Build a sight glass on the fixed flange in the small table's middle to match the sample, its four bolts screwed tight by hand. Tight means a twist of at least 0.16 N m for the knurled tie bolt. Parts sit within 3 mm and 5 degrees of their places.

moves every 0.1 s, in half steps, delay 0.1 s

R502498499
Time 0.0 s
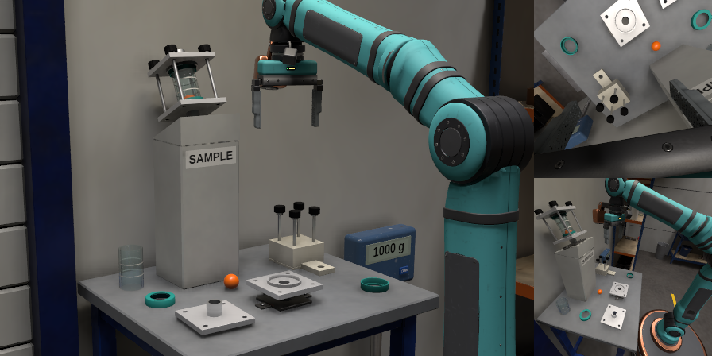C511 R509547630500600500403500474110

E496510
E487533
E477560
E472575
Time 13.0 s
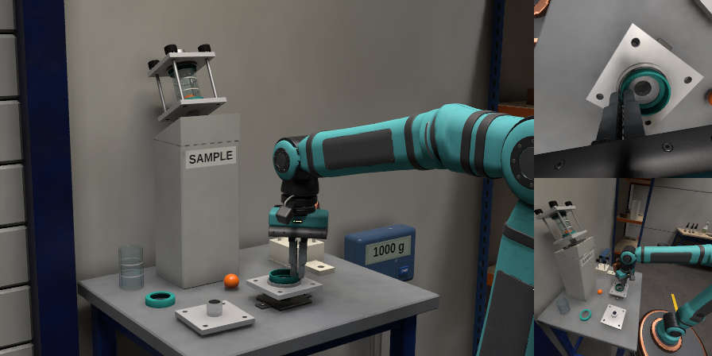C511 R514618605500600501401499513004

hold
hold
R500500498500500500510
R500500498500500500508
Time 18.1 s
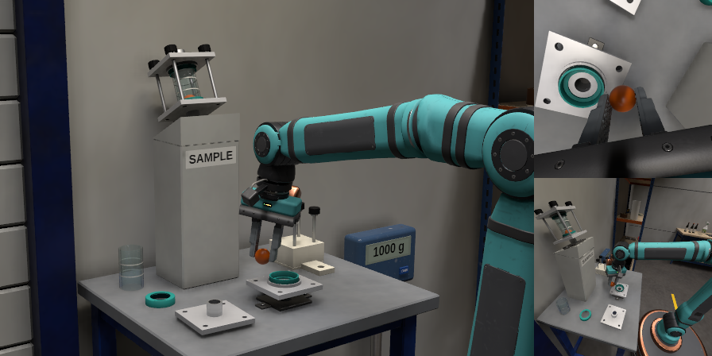C511 R499610611489599506405487527030

R551512464491474480500
R527514480493484487500
hold
hold
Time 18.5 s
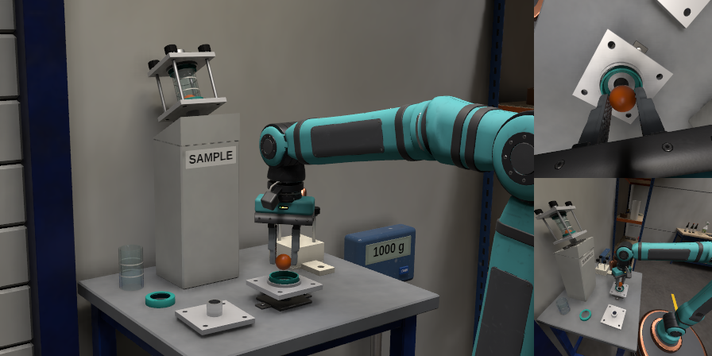C511 R508611606499600500401499513030

hold
hold
R502506500
R502516500
R502522500
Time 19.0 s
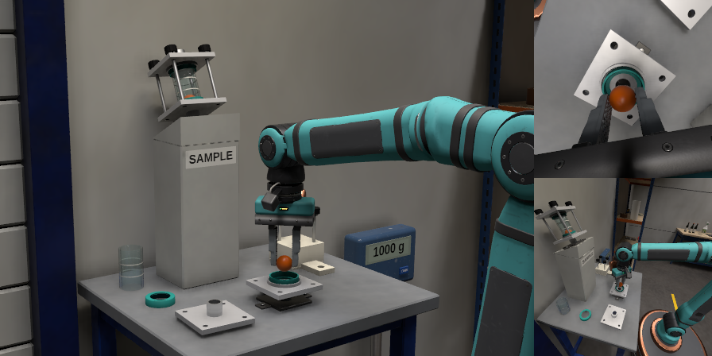C511 R508612606500600500401500512030

R500520500
R500514498
R500510498
R502506498
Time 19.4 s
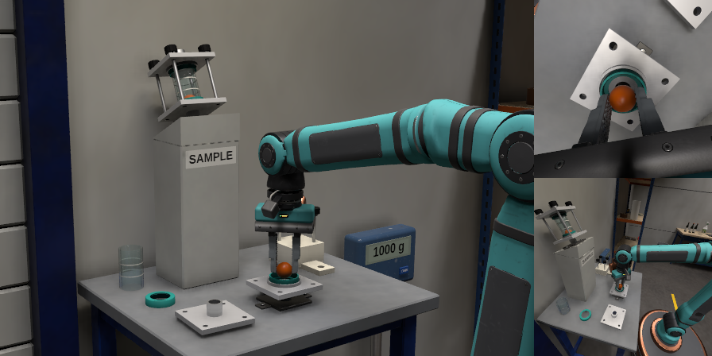C511 R508616606500600500401500512030

hold
hold
hold
R502498498502500500512
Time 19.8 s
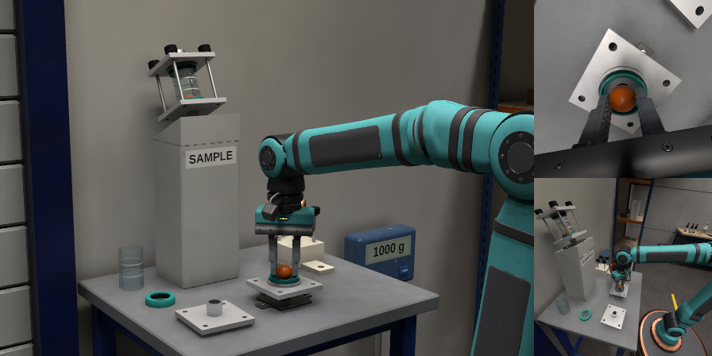C511 R508617606500600500401500512030

hold
hold
hold
R500498500
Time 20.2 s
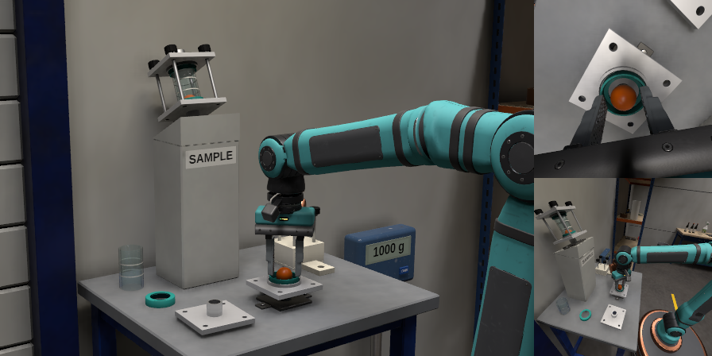C511 R508617606500600500401500512042

hold
hold
hold
R502482498
R499462496500498502500
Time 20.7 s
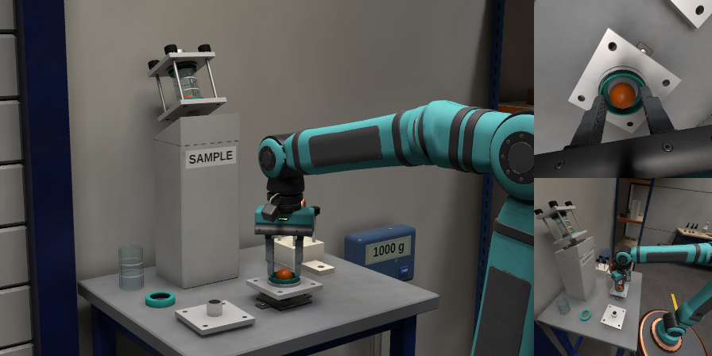C511 R508617606500600500401500512042

R484440488506488503500
R463430476512478502500
R425438458516470502500
R394456442516468503500
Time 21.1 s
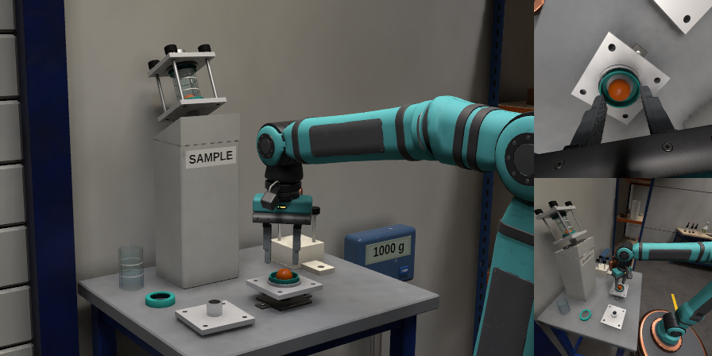C511 R505609605499600503400499507042

R366472434514472502500
R355486437512476502530
R345492448512478503500
R341496463510480501500
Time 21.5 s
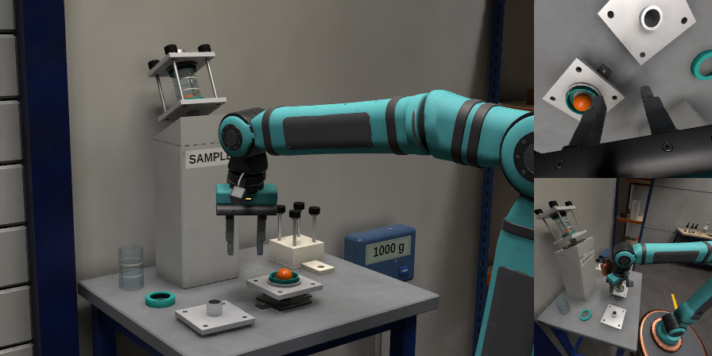C511 R486603595498599512400499490055

R339496483508484501500
R339496505506486501500
R345494535506488501500
R357492563506490501500
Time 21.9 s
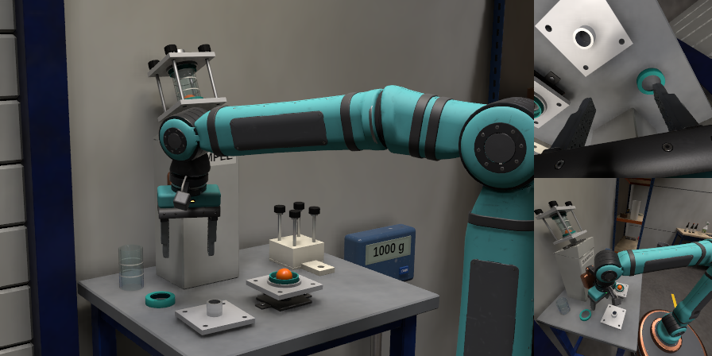C511 R459602591496598517402500480072

R377490594503492503500
R399490616503494503500
R426492624
R448498619
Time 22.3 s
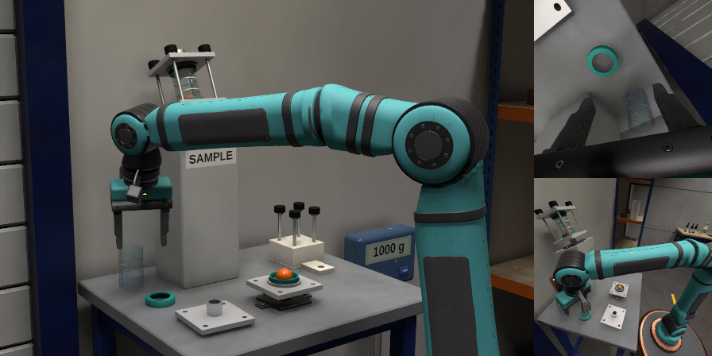C511 R437601604495598519403500475072

R471506594
R487512565502500501500
R495510534
hold
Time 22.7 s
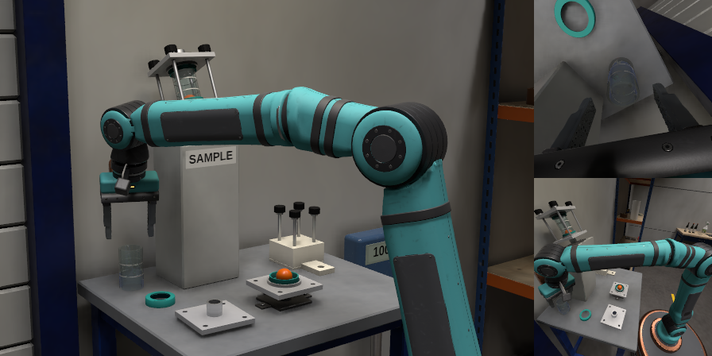C511 R430602621495598520403500474072

hold
hold
R502498501
hold
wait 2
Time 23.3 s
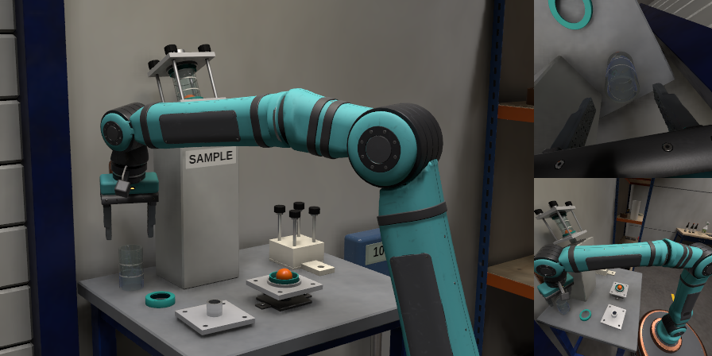C511 R429603623495598520403500474072

R504496499
hold
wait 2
R503514503
R502534507
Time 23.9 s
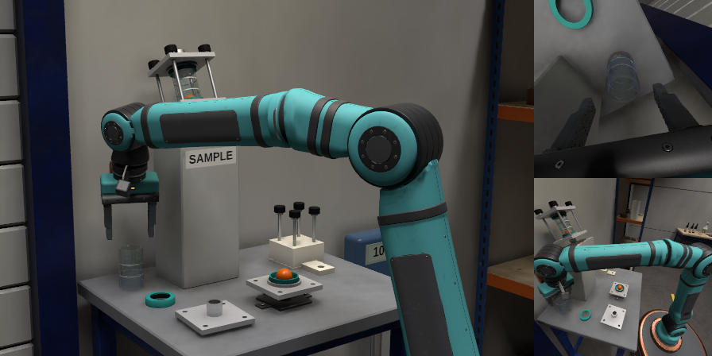C511 R430603623495598520403500474072

R502552509
R499558510
R500552508
R500542508
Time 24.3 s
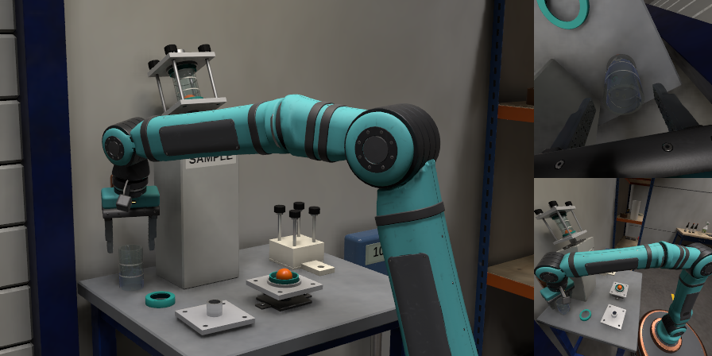C511 R430612625495598520403500474072

R501524504
hold
hold
hold
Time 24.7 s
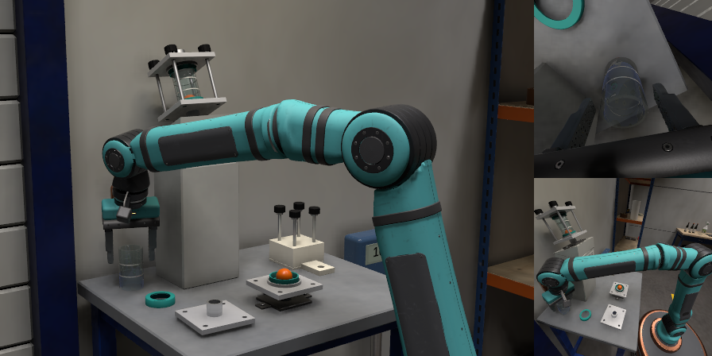C511 R429616626495598520403500474072

R502496499500500500460
R502496499500500500460
R502496499500500500460
R502498499500500500460
R502498499500500500490
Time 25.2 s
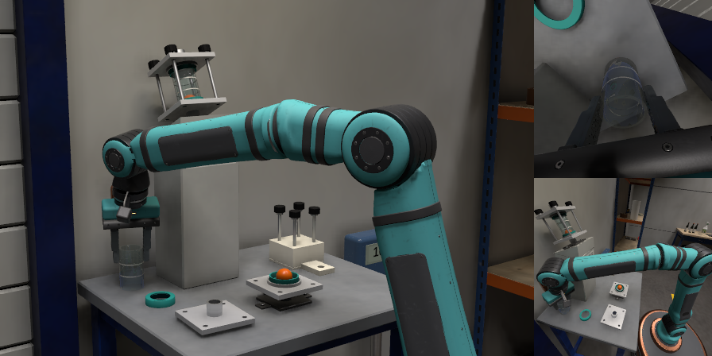C511 R429616626495598520403500474049

R502496499500500500490
R502496499500500500490
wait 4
R503480495
R506462487
R516438465
R529424437
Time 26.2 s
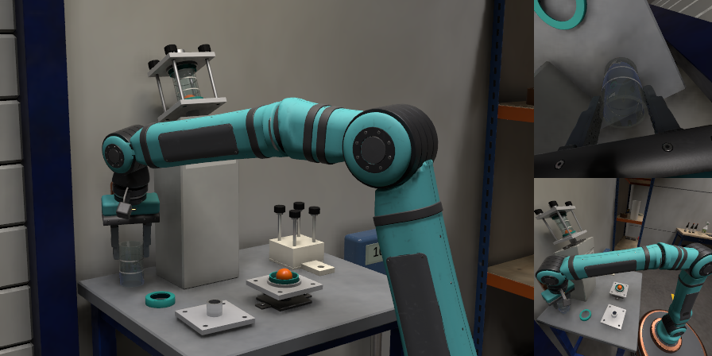C511 R430613625495598520403500474049

R548424405
R569432382
R586448372
R600458373
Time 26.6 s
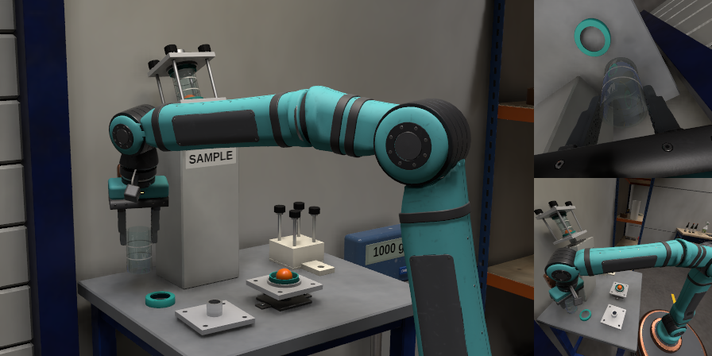C511 R438601610495598521403500474049

R616468384
R631474398
R645478421
R657480447
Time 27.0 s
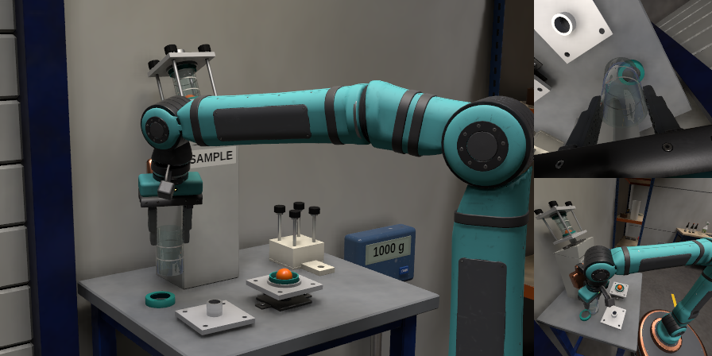C511 R457596591495598521403500474049

R663482479
R663486510
R658490542
R650494567
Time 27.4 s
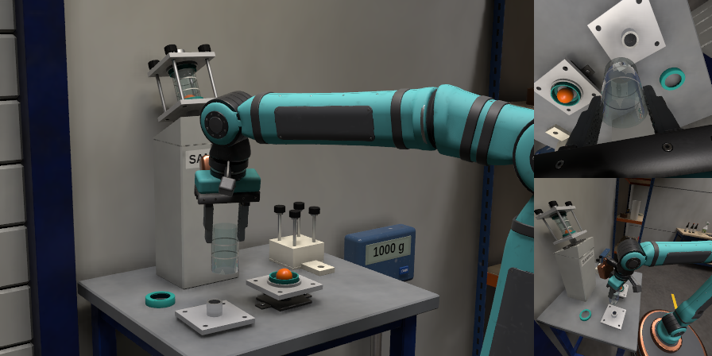C511 R483594588494598520403500474049

R629500582
R606506584
R576512572
R548516554
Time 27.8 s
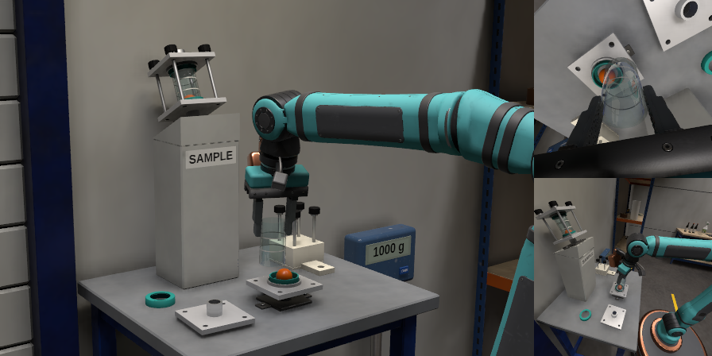C511 R503595601494598519403499474049

R525512531
hold
hold
hold
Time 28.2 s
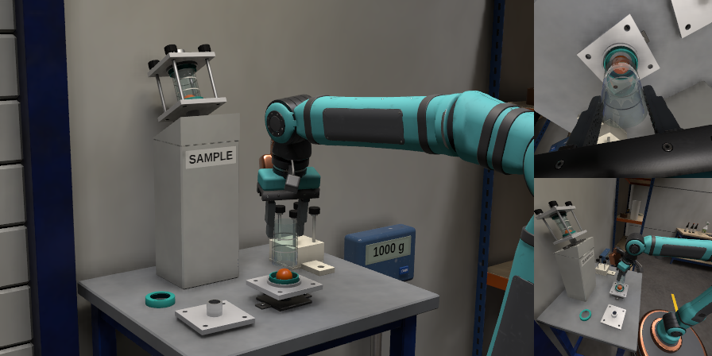C511 R508597606495598520403500474049

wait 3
R501498498
hold
hold
R499508498
R499518498
R499526498
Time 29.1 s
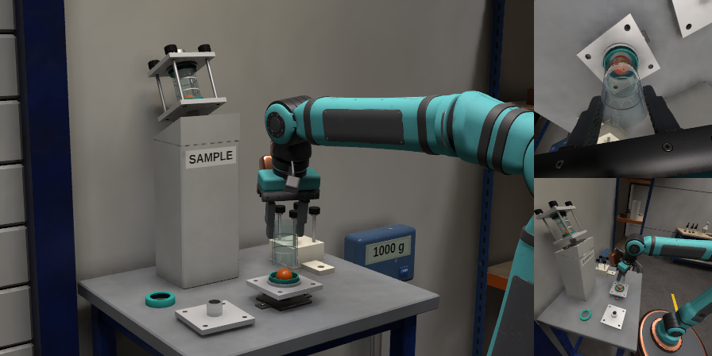C511 R508598606495598520403500474049

R501526498
R501524498
R501522498
R501520498
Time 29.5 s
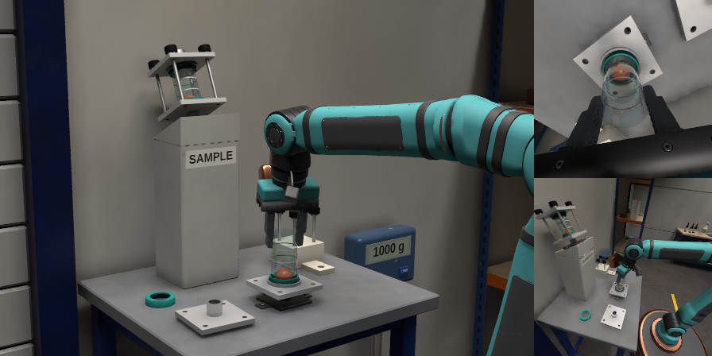C511 R507602606495598520403500474049

R501516498
R501512498
R501510498
hold
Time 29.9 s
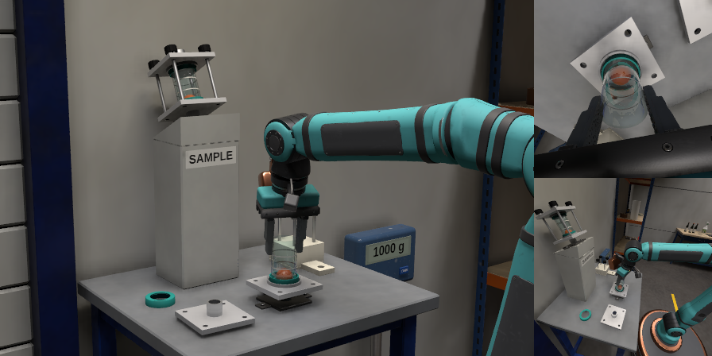C511 R507605606495598520403500474049

R502504499498498499500
hold
hold
hold
R501504498500500500515
